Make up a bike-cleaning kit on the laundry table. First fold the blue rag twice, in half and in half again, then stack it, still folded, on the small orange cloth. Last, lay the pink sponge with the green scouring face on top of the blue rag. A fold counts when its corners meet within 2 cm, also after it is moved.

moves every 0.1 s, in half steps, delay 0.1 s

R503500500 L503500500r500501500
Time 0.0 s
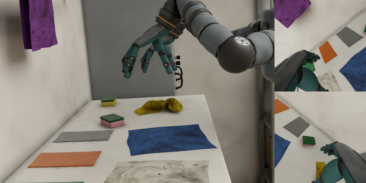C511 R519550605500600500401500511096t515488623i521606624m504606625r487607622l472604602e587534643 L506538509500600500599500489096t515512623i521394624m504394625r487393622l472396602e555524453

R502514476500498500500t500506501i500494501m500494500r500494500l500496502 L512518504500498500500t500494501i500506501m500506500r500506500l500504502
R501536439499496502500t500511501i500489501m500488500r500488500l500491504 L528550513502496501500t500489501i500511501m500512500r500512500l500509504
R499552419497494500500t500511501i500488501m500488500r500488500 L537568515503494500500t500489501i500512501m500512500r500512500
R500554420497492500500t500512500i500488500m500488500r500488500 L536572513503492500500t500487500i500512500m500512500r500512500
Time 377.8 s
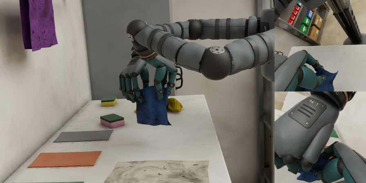C511 R500562533513599489439500421012t515530624i521558625m504556625r487557622l472561609e555514605 L517559525486599506421493439001t516465624i521450626m508450625r487453622l473452609e547530469

Rt499505500i500495500m500495500r500495500l500494500
Rt499505500i500495500m500495500r500495500l500494500
Rt500505500i500494500m500495500r500494500l500494500
Rt500507500i500494499m500494500l500494500
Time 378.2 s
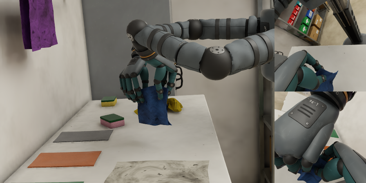C511 R500562533513599489439500421004t515533625i521553626m504552626r487551622l472554610e555514605 L517559525486599506421493439001t516465624i521450626m508450625r487453622l473452609e547530469

Rt500508499i500494498m500495499
Rt500508498m500497498
Rt501515496i499492497m501494497
Rt501520493i499489496m501493496
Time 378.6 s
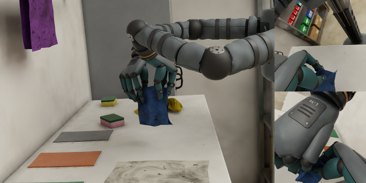C511 R500562534513599489439500421001t515534626i521551626m504550627r487547622l472549610e555514605 L517559525486599506421493439001t516465624i521450626m508450625r487453622l473452609e547530469

Rt501520493
hold
hold
Ri498490496
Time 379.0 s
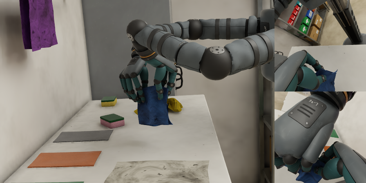C511 R500562534513599489439500421001t515534626i522550625m504550627r487547622l472548610e555514605 L517559525486599506421493439001t516465624i521450626m508450625r487453622l473452609e547530469

hold
hold
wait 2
R508492506502508501500 L503498503500500497500
R512486510504514501500 L503498503499500494500
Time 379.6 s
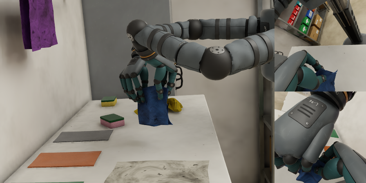C511 R500561534513599490437500422001t515534626i521550625m504550627r487547622l472548610e555513606 L517559525487599506421494439001t516465624i521450626m508450625r487453622l473452609e547530469

R516484513506516502500e507470511 L503498503499500492500e494486511
R516484513506516502500e507466508 L502498501499500492500
R514484514506516502500e507474508 L500496500501500493500
R513486513506514502500e507482508 L502498501501500493500
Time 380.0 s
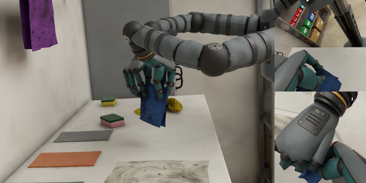C511 R502558537510599493428502431001t515534626i521550625m504550627r487547622l472548610e557506609 L517559525494600506421499439001t516465624i521450626m508450625r487453622l473452609e546528471

R509492508e503492503
Re500498497
hold
R504498501500500500500
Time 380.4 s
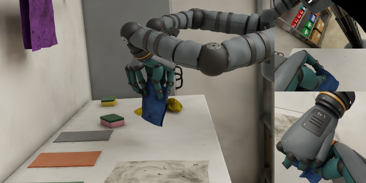C511 R503557537510599494426503433001t515534626i521550626m504550627r487547622l472548610e558504609 L517558525495600506421500439001t516465624i521450626m508450625r487453622l473452609e546528471

hold
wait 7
R529504516503502497500 L529502516500500497500
R554510528505502494500 L556506530501498496500
R563514536507502495500 L565510537502498494500
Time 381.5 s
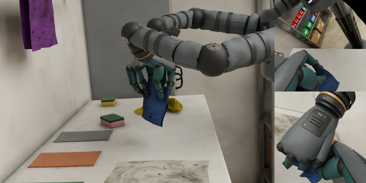C511 R507558539511599495425505434001t515534626i521550626m504550627r487547622l472548610e560503614 L520559527496600506421501439001t516465624i521450626m508450625r487453622l473452609e547530470

R563516536508500493500 L562512538503500493500
R559518535508500491500 L559514535505500494500e505518497
R558520534508500491500 L558516534505500494500e507518495
R558524534509500489500 L558518534505500494500e506520499
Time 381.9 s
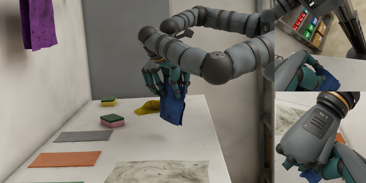C511 R520562547516599500425513435001t515534626i521550626m504550627r487547622l472548610e565502622 L534562535501600509421506438001t516465624i521450626m508449625r487453622l473452609e548534468

R558526534510500488500 L558522534505500494500
R556526533510500488500 L555526534505500494500
R555528534513500487500e511498514 L555528534506500492500
R553530533514500486500e508498509 L555530534506500492500
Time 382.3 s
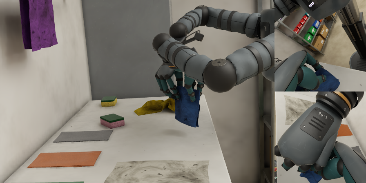C511 R533568555525596508427524436001t515534626i521550626m504550627r487547622l472548610e569502626 L546567543506599512422512439001t516465624i521450626m508449625r487453622l473452609e550540469

R550530530513500484500e507504511 L550532533506498492500
R530518520 L530520520
R511506506503500497500
L501500498
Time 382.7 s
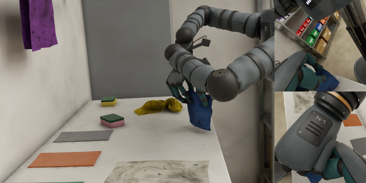C511 R541572561533593514429534439001t515534626i521550626m504550626r487547622l472548610e570502628 L555572549510598515423517439001t516465624i521449626m508449625r487453622l473452609e551544470

hold
hold
hold
R503498497
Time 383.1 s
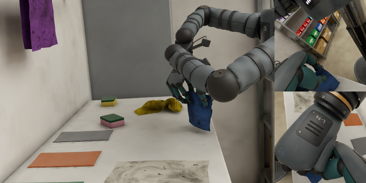C511 R541573561533593515429535439001t515534626i521550626m504550627r487547622l472548610e570502628 L554572548510598515423517439001t516465624i521449626m508449625r487453622l473452609e551544470

hold
R501500498
R501500498
hold
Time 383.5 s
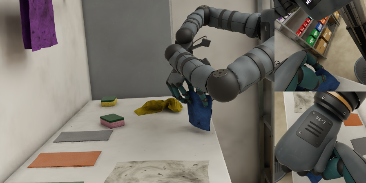C511 R541573561533593515429535439001t515534626i521550626m504550627r487547622l472548610e569502628 L554572548510598515423517439001t516465624i521449626m508449625r487453622l473452609e551544470

hold
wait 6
R497516495501498498500 L495516493510502490500
R489530488505498497500 L485530483518502481500
R475530477 L473530473513500484500
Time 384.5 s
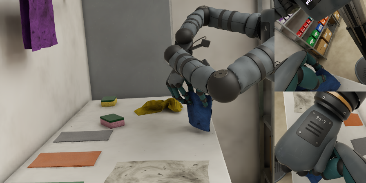C511 R540575560534593516430536438001t515534626i521550626m504550627r487547622l472548610e567504625 L554575548515597520423524440001t516465624i521449626m508449625r487453622l473452609e553547468

R464524468 L462526467505500494500
R459524464 L458524466
R459526464 L458526466
R461530468499500502500 L460530467497500503500
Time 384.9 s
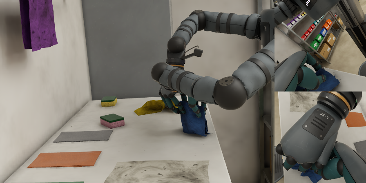C511 R531581553535592517430538439001t515534626i521550626m504550626r487547622l472548610e560508616 L545581541520595524425531442001t516465624i521449626m508449625r487453622l473452609e555549467

R463534470 L464534468496500505500
R469536472497500503500e482526462 L470536473495500506500
R475536477496500505500e485526467 L475538480494500508500
R481536485496500505500e490524477 L481536485494500508500
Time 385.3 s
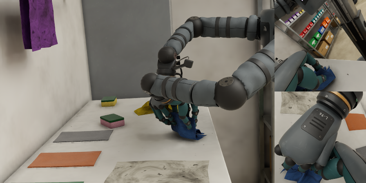C511 R523589546534593516430536438001t515534626i521550626m504550627r487547622l472548610e556514608 L537589534517596522424527441001t516465624i521449626m508449625r487453622l473452609e554549468

R488532490e492526481 L488530490495500506500
R494518495 L494518495
R500504500499500502500
hold
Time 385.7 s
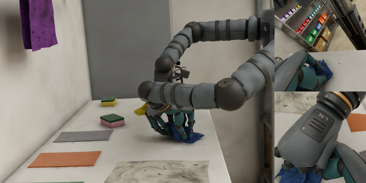C511 R520594544533593515430535438001t515534626i521550626m504550627r487547622l472548610e555517605 L534594532514597520423523440001t516465624i521449626m508449625r487453622l473452609e554549468

hold
R503500500
hold
R507490503499500502500 L507490503499500502500
R515470510496500505500 L515472507497498503500
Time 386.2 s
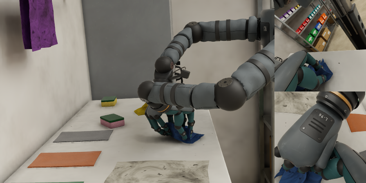C511 R520594544532593515429534438001t515534626i521550626m504550627r487547622l472548610e555517606 L534594532513597519423523440001t516465624i521449626m508449625r487453622l473452609e554549468

R519454515494502508500 L518456512495498506500
R520450516492502509500 L516448515494500508500
R516444515488500511500 L513444516492500509500e484470500
R510438516486500514500 L511438514491500511500
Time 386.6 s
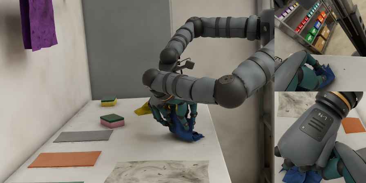C511 R523584547526596509427526437001t515534625i521550626m504550627r487547622l472548610e560510615 L537584534508598515422516439001t516465624i521449626m508449625r487453622l473452609e553545466

R507436513485500516500e529472544 L508436512490500512500
R505438509487500516500 L504436508490500512500
R499438507489500514500 L498438506492500509500
R491438505490498512500 L489438504494500508500
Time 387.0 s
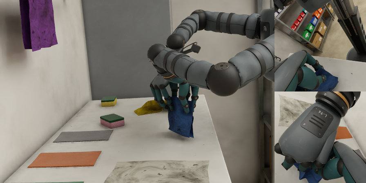C511 R524571549515599499425511435001t515534625i521550626m504550627r487547622l472548610e566504624 L537570536499600508421504438001t516465624i521450626m508449625r487453622l473452609e549537467

R492452504491498508500 L489452504495500506500
R497478500 L496478502
L500494500
hold
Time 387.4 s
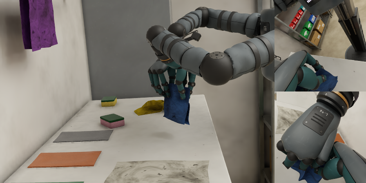C511 R522563549510599494425503434001t515534625i521550626m504550627r487547622l472548610e568503626 L535562537496600505421500438001t516465624i521450626m508449625r487453622l473452609e548533469

R503500500
Rt501519494i500490496m500494497r500501500l500501500
Rt501512496i500497498m500500498r500506500l500505500 L503500500
Rt500502498i500507500m500509499r500511500l499512500
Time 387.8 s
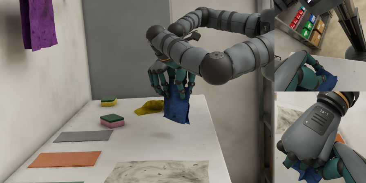C511 R521563549510599494425503434001t515535625i522550626m504550627r487548622l472549610e568503626 L535562537496600505421500438001t516465624i521450626m508449625r487453622l473452609e548533469

Rt500497499i499511500m500513500r500513500l500512500
Rt499495500i499511500m500511499r500511500
Rt500494500i500509499m500506499l500507500
Rt500498500i500503499m500501499l501504500
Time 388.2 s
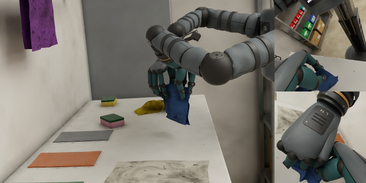C511 R522563549510599494425504434015t515533624i521562626m504563626r487561622l472561610e568503626 L535562537496600505421500438001t516465624i521450626m508449625r487453622l473452609e548533469

hold
Ri500498500
hold
Rt500504499i500501500r500497500l500497500
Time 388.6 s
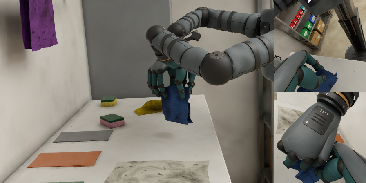C511 R522563549510599494425504434017t515531624i521563625m504563625r487563622l473564610e568503626 L535562537496600505421500438001t516465624i521450626m508449625r487453622l473452609e548533469

Rt500509498i500499500m500498500r500496500
Rt501513496i500497499m501497499
Ri500496499
Rt501504499r500499500l500498500
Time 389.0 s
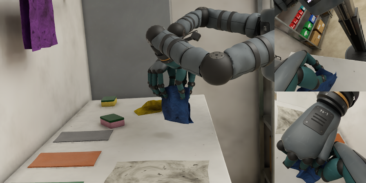C511 R522563549510599494425503434006t516541622i521561624m504561625r487559622l473562610e568503626 L535562537496600505421500438001t516465624i521450626m508449625r487453622l473452609e548533469

Rt500499501i500500501
Rt500497501i500501500m499500500
Rt500496501i500501500r500499500
Ri500501500m500500501r500498500l500499500
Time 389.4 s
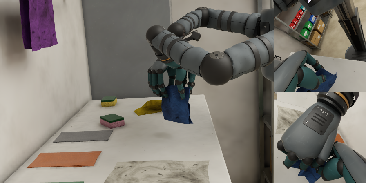C511 R521563549510599494425503434005t516541622i521561625m504560624r487559622l473560610e568503626 L535562537496600505421500438001t516465624i521450626m508449625r487453622l473452609e548533469

hold
Rt500498501
hold
hold
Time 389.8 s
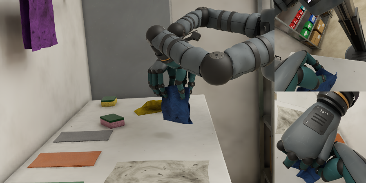C511 R522563549510599494425503434009t516537623i521562625m504560625r487557622l473559610e568503626 L535562537496600505421500438001t516465624i521450626m508449625r487453622l473452609e548533469

Ri500501500
Rt500499500
hold
Rm500501500
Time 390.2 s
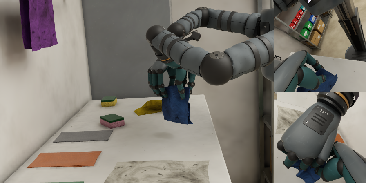C511 R522563549510599494425503434011t516536624i521563625m504560625r487557622l473559610e568503626 L535562537496600505421500438001t516465624i521450626m508449625r487453622l473452609e548533469

hold
hold
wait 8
Rt500498501i500501500m500501500r500502500l500502500
Rt500492501i500505500m500506500r500509500l499508500
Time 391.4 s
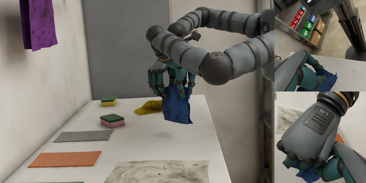C511 R522563549510599494425503434012t515535624i521563625m504561625r487557622l473559610e568503626 L535562537496600505421500438001t516465624i521450626m508449625r487453622l473452609e548533469

Rt500487501i500509501m500510500r501509500l499513500
Rt500487500i500509500m500511500r500513500l501511500
Ri500506500r500510500l501510500
hold
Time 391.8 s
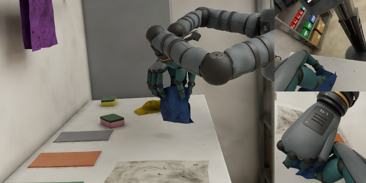C511 R522563549510599494425503434034t515523625i521572625m504572625r488569622l473571610e568503626 L535562537496600505421500438001t516465624i521450626m508449625r487453622l473452609e548533469

hold
Rm500499500
R494498508502502501500t500499500i500501500m500501500r500502500l500501500
R476496520502504501500
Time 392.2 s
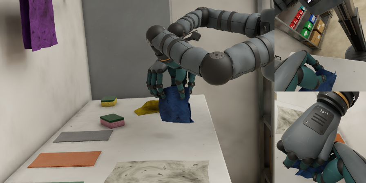C511 R521563550509599494425504435038t515520624i521574625m504573625r487574622l473576610e568503626 L535562537496600505421500438001t516465624i521450626m508449625r487453622l473452609e548533469

R469494532499506502500r500501500
R473494537499506502500t500499500l500501500
R482492545498510499500t500494500i500505500m500505500r500505500l500506500e515500517 L503498500500498500500
R493492553495514496500e524502527 L503498497498496499500
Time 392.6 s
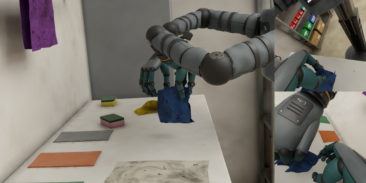C511 R514561558509599493421503439042t515519624i521575625m504575625r487576622l473578610e570504629 L535562537496600505422500438001t516465624i521450626m508449625r487453622l473452609e548533469

R499490561488518496500e534512538 L499496494497494497500
R502490571481522492500e543520545 L497494495495490496500
R502492571476526491500e546526545 L495492493495488496500
R502496561475526490500e542522537 L496490492495486496500
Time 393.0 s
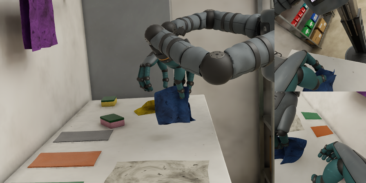C511 R514559571512597481413501450050t515514624i521579625m504579625r487580622l473582610e577506636 L534562536498600503425500433001t516465624i521450626m508449625r487453622l473452609e548533469

R506500543476526491500t500495500i500506500m500506500r500506500l500505500 L493490492494484495500
R507500526478526492500t500490500i500510500m500510500r500510500l500509499 L491492492494482495500
R509500518481524492500 L489492491497478495500
R509502515482522493500l500504499 L486490491497474495500
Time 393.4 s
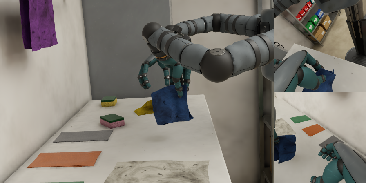C511 R515559579512590459404499471066t515506624i521588625m504588625r487588622l473590609e588511645 L531559534502600498437500423001t516465624i521450626m508449625r487453622l473452609e548531468

R510502513481524495500 L482490493497472495500
R514502511480524496500 L479490494497468495500
R514502511480524496500 L479488494495466493500
R515504510478524498500 L479488494495464493500
